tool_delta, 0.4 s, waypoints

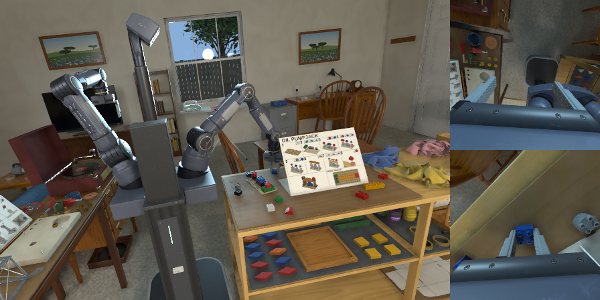R 237 633 1347, 0 100 0, 89 0 -45, 30. L -685 198 1346, 0 100 0, 98 0 21, 110. Base. Camera 661, -4 33 94, 99 11 0

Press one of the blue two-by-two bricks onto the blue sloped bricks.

R480495453500500511470 L500499500500500500500 B500500500
